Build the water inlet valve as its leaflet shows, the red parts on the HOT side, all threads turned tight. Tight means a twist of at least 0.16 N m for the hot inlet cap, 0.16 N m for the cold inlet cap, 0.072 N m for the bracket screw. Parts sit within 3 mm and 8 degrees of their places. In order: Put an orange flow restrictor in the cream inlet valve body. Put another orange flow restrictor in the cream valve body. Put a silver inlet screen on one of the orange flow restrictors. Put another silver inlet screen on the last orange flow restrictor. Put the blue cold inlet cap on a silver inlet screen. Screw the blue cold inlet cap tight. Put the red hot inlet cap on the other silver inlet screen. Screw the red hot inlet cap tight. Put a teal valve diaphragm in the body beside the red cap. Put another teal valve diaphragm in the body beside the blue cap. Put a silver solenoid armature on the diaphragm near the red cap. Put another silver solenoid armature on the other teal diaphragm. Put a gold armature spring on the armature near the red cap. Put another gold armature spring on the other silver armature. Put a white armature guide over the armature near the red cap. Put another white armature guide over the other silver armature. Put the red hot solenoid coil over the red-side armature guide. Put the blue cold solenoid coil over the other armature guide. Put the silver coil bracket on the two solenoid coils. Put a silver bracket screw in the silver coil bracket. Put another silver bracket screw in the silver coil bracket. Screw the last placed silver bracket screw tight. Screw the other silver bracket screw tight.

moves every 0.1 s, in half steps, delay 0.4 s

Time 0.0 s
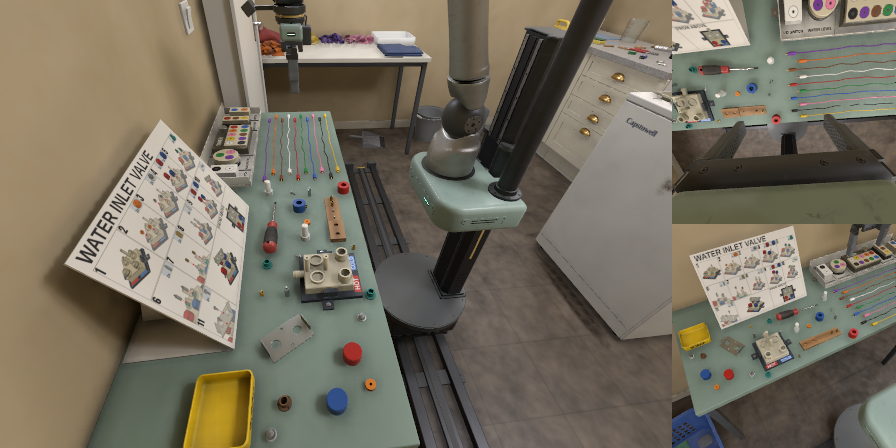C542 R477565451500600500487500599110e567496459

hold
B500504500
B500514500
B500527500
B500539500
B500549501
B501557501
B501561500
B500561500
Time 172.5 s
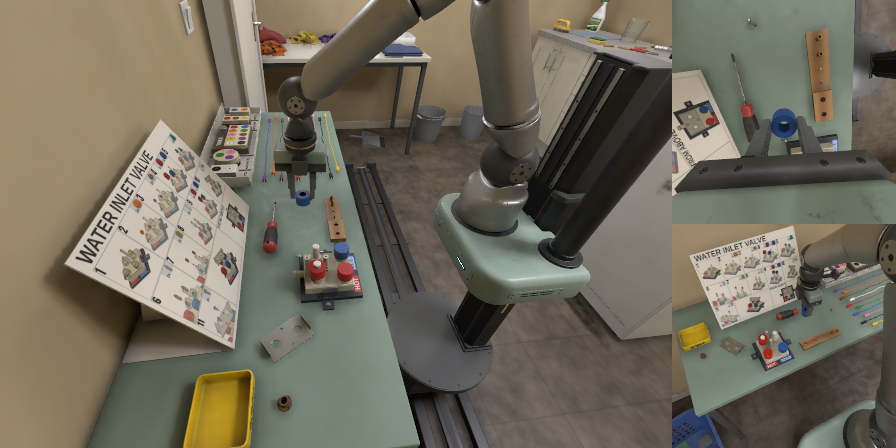C542 R485613398500600500600500502035e559502399

R518504436500496500500
R512512454498496501500
R506520472
R503520487499498498500
R499514496
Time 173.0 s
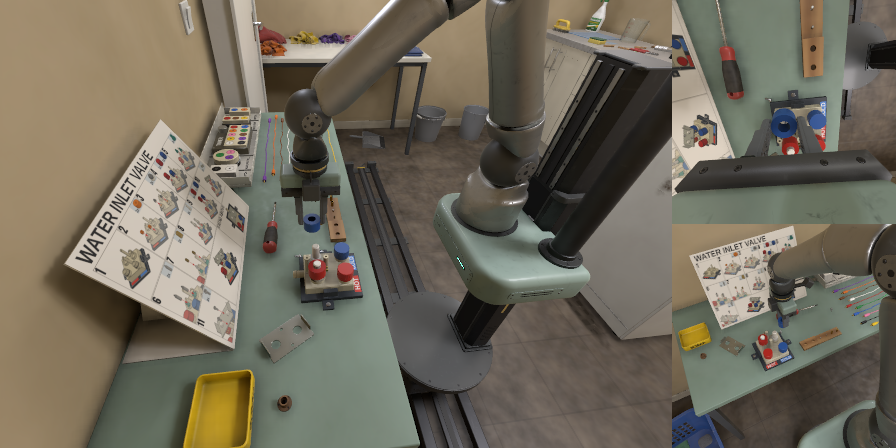C542 R492611373500600501599500510035e564501392

hold
hold
hold
R501502502
R500504500
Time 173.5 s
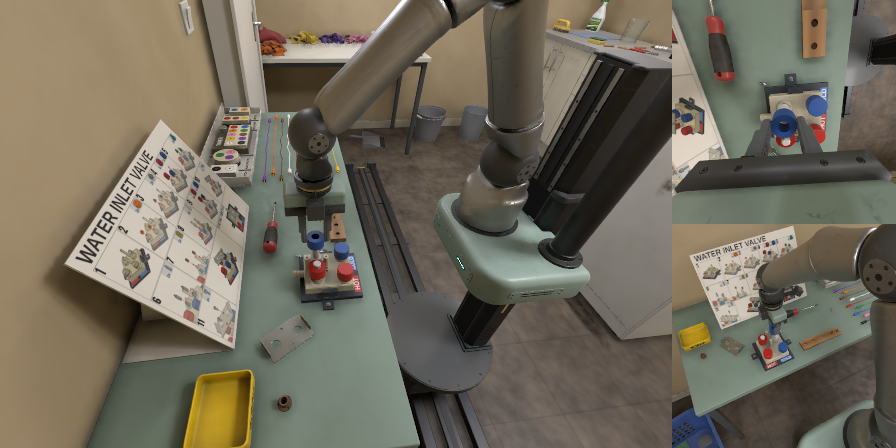C542 R494615366500600500599500513035e562502390

hold
R500504500
R501512502
R500522500
R500530500
R500530500
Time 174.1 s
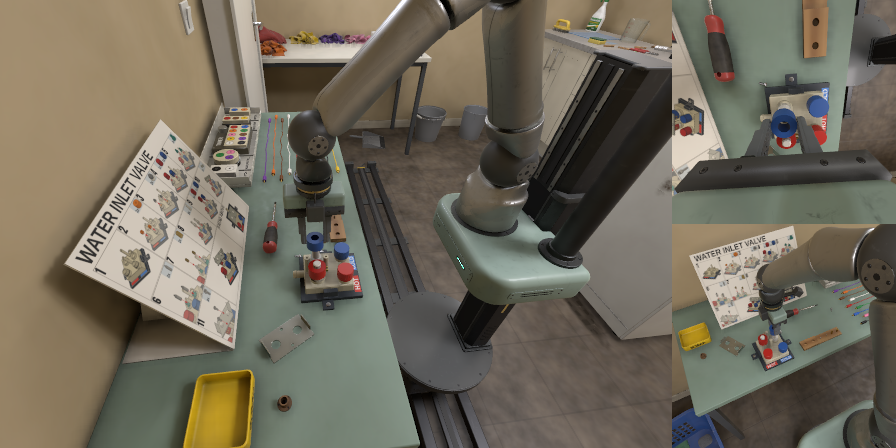C542 R494616366500600500599500513035e561502389

R500524500
R500518500
hold
R500502500
hold
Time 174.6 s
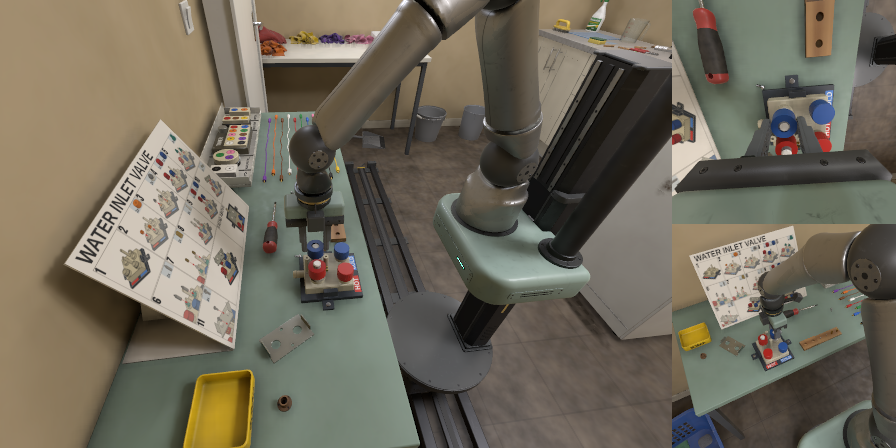C542 R494623366500600500599500513035e558504388

hold
R500500500500500500510
R500500500500500500505
hold
hold
hold
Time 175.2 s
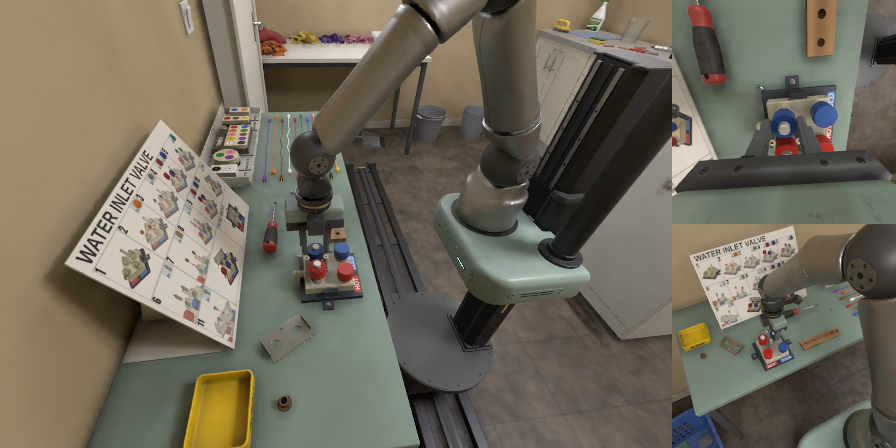C542 R494624366500600500599500513038e557505388

hold
R500486500
R498472494500498500500
R493464472500490500500
R486466447500482500500
R479478424500476500500
R475494412500472500500e470524473
